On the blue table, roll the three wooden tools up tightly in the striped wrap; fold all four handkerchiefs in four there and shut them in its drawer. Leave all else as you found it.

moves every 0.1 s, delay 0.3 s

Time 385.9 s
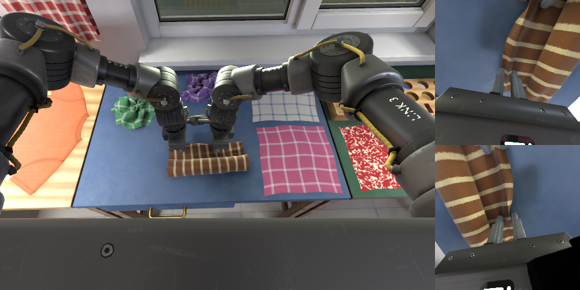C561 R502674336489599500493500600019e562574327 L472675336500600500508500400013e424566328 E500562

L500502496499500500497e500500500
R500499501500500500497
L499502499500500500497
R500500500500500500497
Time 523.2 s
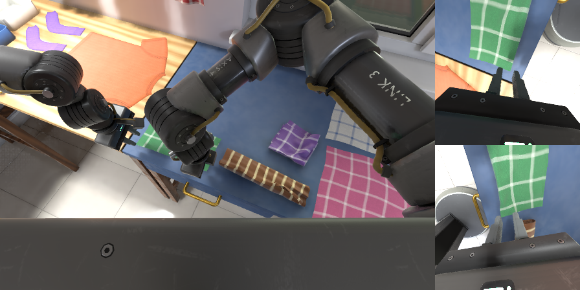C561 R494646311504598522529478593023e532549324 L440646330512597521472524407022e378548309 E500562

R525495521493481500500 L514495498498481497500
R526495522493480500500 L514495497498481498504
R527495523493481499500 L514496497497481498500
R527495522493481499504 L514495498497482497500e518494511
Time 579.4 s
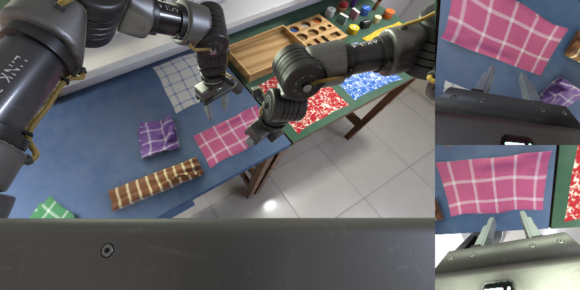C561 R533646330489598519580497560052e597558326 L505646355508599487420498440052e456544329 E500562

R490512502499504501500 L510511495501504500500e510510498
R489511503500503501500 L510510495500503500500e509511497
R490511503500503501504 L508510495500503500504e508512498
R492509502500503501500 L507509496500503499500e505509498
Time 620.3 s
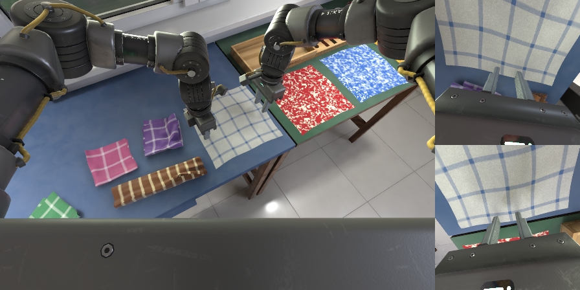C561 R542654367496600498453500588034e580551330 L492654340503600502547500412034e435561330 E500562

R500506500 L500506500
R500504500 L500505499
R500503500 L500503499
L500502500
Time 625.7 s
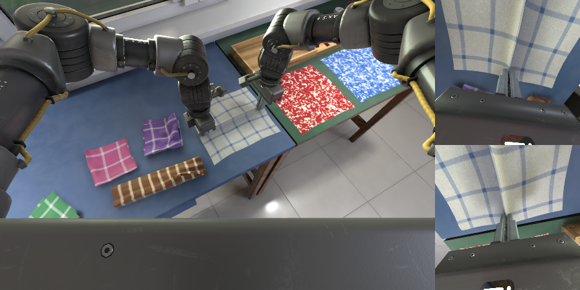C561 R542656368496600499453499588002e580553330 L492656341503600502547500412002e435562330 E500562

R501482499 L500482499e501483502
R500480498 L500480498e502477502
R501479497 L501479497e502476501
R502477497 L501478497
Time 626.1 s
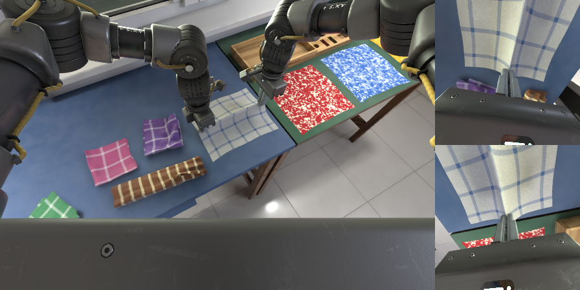C561 R542650368496600499453499588002e581548330 L492649341503600502547500412002e434557330 E500562

R502478497 L501478496e501478499
R501479496e504484498 L501478496e504474498
R502480495 L502480495499500501500e503477499
R502480496 L503480495e503481499
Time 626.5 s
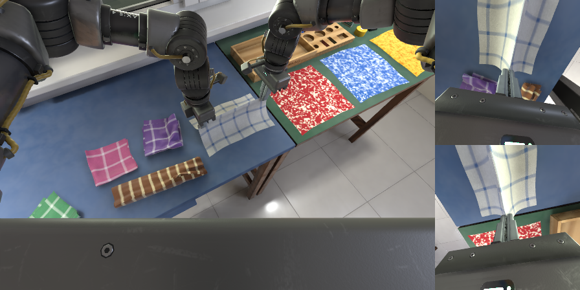C561 R542642368496600499453499588002e583543330 L492642340503600502547500412002e434549331 E500562

R503486493 L502486493
R503486493 L503486493
R505488490499500499500 L504488491
R507489487 L506489487
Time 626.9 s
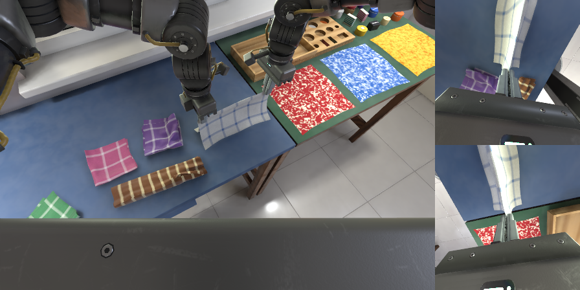C561 R543633366496600499453499588002e586536329 L493633338503600501547500412002e435540331 E500562

R508489484 L508490484499500499500e507487498
R510490481499500500500 L510490480e508484498
R511491479 L511491479e509485498
R512493477498500499500 L511492477498500500500e509492499
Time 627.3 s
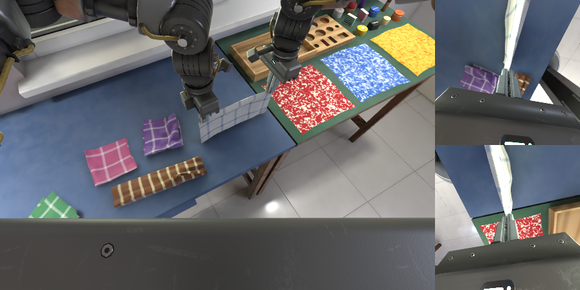C561 R545628362497600498453500588002e590532327 L494628335503600501547500412002e436536330 E500562

R512494477 L511494478498500500500e510495499
R511495479498500499500 L511495478
R511497479 L511497478499500499500
R511498478498500499500 L511498478
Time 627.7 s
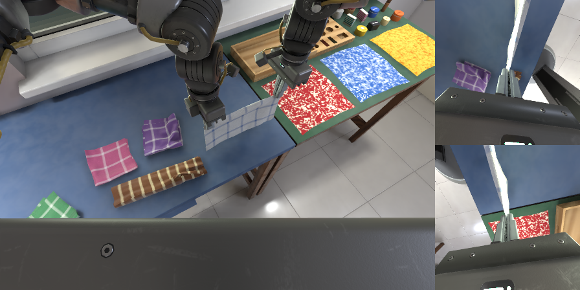C561 R549625354497600497453501588002e596529325 L498625327504600500547498412002e440531329 E500562

R512499478 L511500478498500499500
R512500477 L512500477
R512500477499500499500 L512500476
R512500477 L512500477499501500500
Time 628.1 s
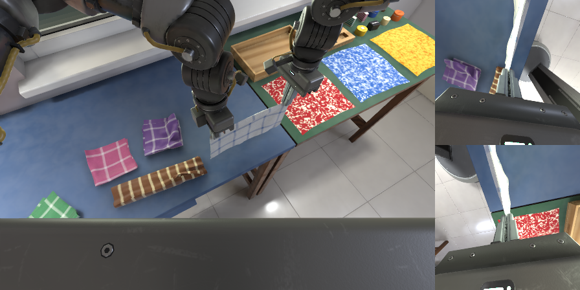C561 R553623345498600495453503588002e603527322 L503623318505600499547497412002e444531329 E500562

R511500479498500499500 L511500479498500499500
R509500484 L508500484498500499500
R505500490 L505500489
R502500495499500499500 L502501495499500500500
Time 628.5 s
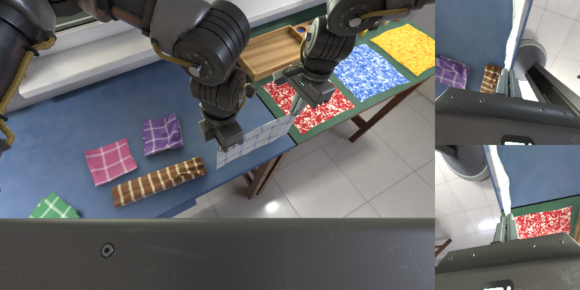C561 R558623336499600494453505588002e609527319 L508623309505600497547495412002e450532329 E500562

R501501499498500499500 L500501499499500499500
R500502501 L499502501498500499500
R499503502 L499503502
R498504503499500499500 L498504502
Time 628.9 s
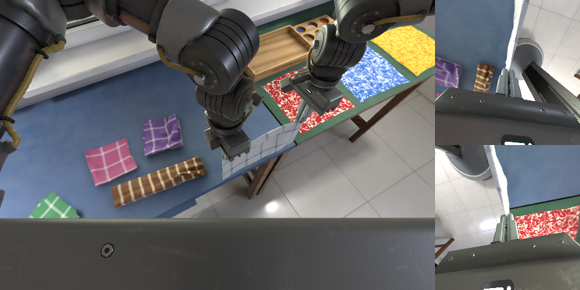C561 R561623332500600493453507588002e612527318 L510623304506600496547493412002e453532328 E500562

R498504504 L498504503
R497505505 L497505505499500500500
R496506507e492501504 L495506507
R495507508499500500500 L494507509499500499500
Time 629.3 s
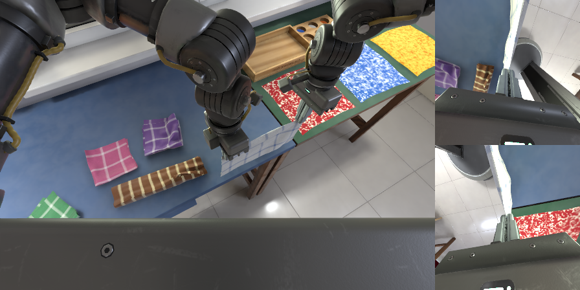C561 R560624332501600491454509588002e611528318 L510624305507600494547491412002e452534329 E500562

R494507510 L494508510
R493509511499500499500 L493509511499500499500e488504502
R493509513499500499500 L493509513498500499500
R492510515498500499500 L492509515498500499500
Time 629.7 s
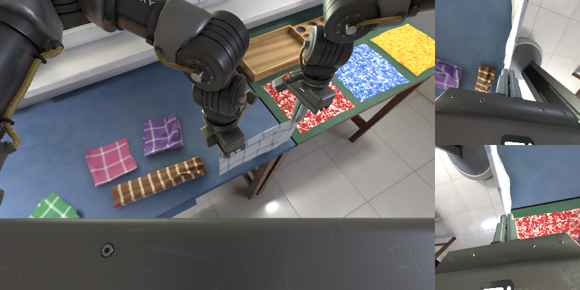C561 R559627335501599490454510588002e607529320 L508627308507599493547490412002e449536329 E500562

R491511516498500499500 L491511516498500499500
R490513517498500498500 L490513517498500499500
R491513516 L490514516498500499500
R491514516499500499500 L490514516
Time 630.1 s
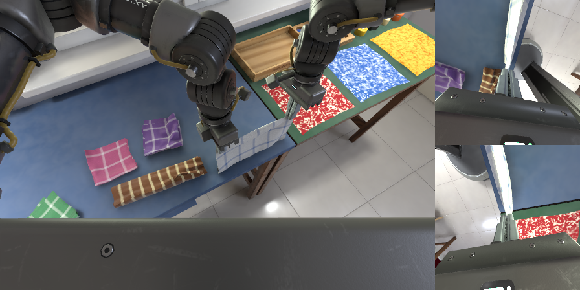C561 R556630340502599487454512588002e602532323 L506630313509599490546487412002e444538330 E500562

R492515516499500499500 L491515516499500499500
R491516516 L492516516499500499500
R491516516499500499500 L491516516498500499500
R491517516 L491517515
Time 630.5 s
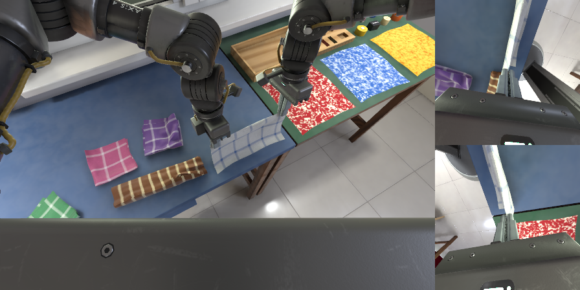C561 R553635346504599485454515587002e594536327 L502636319510599488546485413002e439543331 E500562

R491517516499500499500 L491517516499500499500
R491517516499499499500 L491517516499500499500
R491516515498500499500 L491517515
R492516514 L492515514499500499500
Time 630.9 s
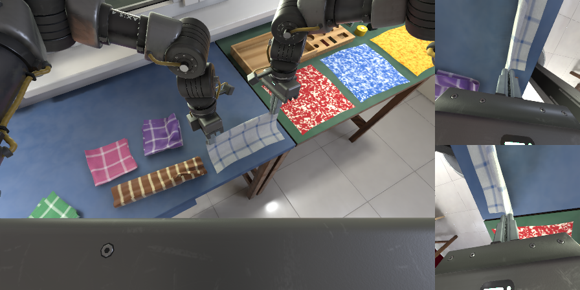C561 R549642353505598483454518587002e585542329 L498642326511598486546482413002e435548331 E500562

R493515513 L493515513
R494513512500500499500 L493513512499500500500
R495511511499500499500 L494511510499500500500
R495510510 L495510509
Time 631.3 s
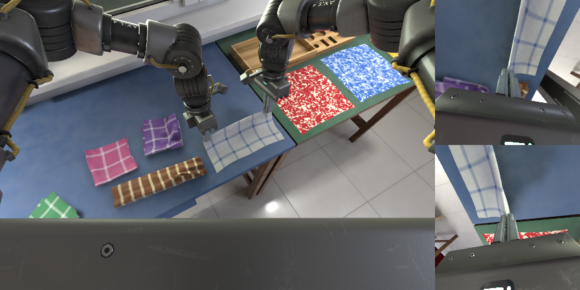C561 R546649359506598480454520587002e574548331 L495649332513598484546480413002e433552331 E500562

R495510509 L495510508499500499500
R496508507 L495508507
R497506505 L496505506
R498503503 L498503503
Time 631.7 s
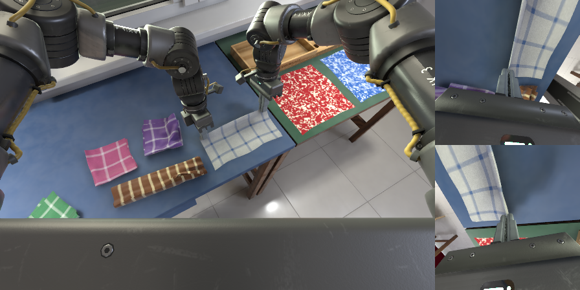C561 R543654363507598479455522586002e565554331 L493654336513598483545479414002e433556331 E500562

R500501501
R500500500499500500500
hold
R500500500
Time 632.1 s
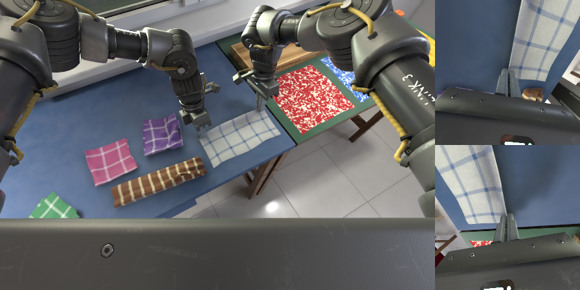C561 R542656366507598479455522586002e561557330 L491656338514597482545478414002e432557330 E500562

hold
R500499500501500500510 L500499500500500500510
R500499500502500500505 L500499500501500501506
R500499501502500501506 L499499501502500501506
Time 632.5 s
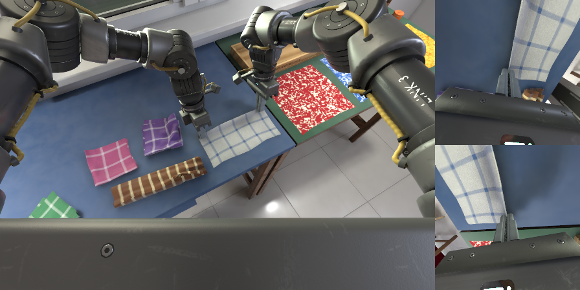C561 R542656366507597478455522586002e560558330 L491656338514597482545478414002e432557330 E500562

R499500501502500502500 L500500501503500502500
R500500501503500502512 L499500502503499502510
R499500501504499502500 L500500501503500502500
R499500503504500502500 L499499502504500502500
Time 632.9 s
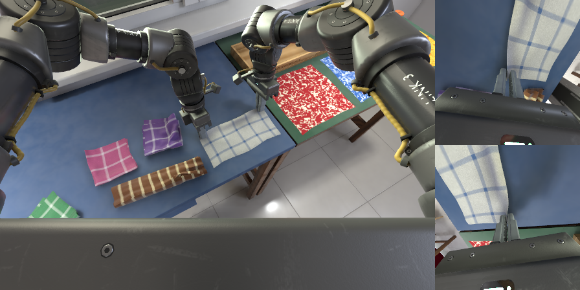C561 R542656366507598480454521587004e561557330 L491656339513598483545479413006e433557330 E500562

R497500505504500502500 L498500504504500502500
R495500507504500502500 L496500507504500502500
R494500509504500502500 L495501509505500502500
R495501510505500503500 L495500509505500502500
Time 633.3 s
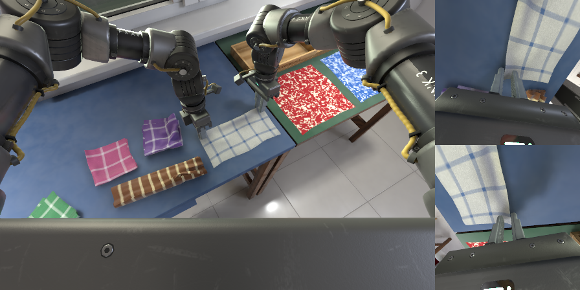C561 R541656367504599485454516587016e566556331 L491656339510599488546484413016e433556330 E500562

R496501509505500503500 L495501509505500502500
R497499505504501502500 L496498508503500502500
R498495502503501501500 L497495506502501501500
R499490500502502501503 L498490504501502501503
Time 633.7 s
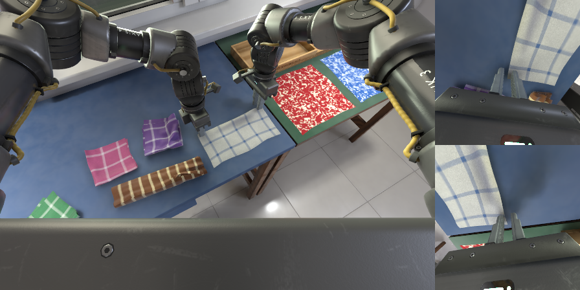C561 R540656370501600490453509588016e568556331 L489656342507600494547491412016e434556331 E500562

R501485498501502501500 L498486503500503500500
R501482497501502501500 L500482503500503500500
R502483495502502501500 L500482504500502500500
R502485494502505501504 L502486503500504500504
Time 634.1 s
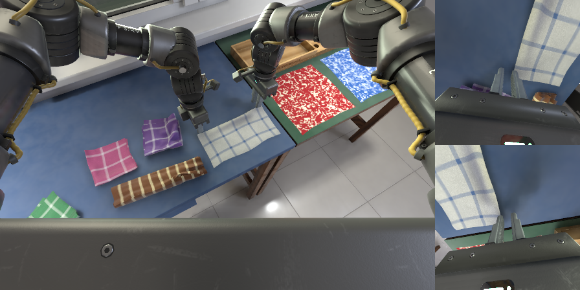C561 R539655371499600495454504589016e571554331 L488655345506600497546495411016e434554331 E500562

R504489491501507501500 L502489503500507500500
R504491487501511501503 L503492503499511499503
R506492483501514501500 L503493504499514499500
R507492479502517501503 L504493504499517499503
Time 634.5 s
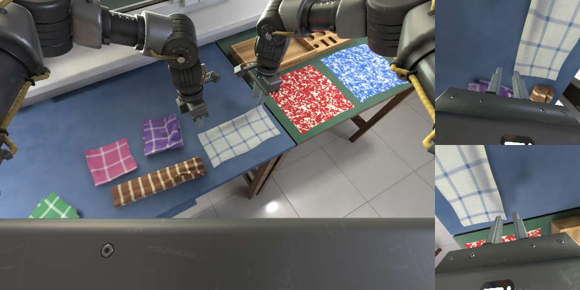C561 R539648370497600497458501591023e577549331 L488648347506600497542495409023e433549331 E500562

R508493477502519501500 L505493504499519499500
R507494476503521502500 L506495504499520498500e509490500
R507496476502521502500 L506496504500521498500
R506496477502521502505 L506497504500521498505
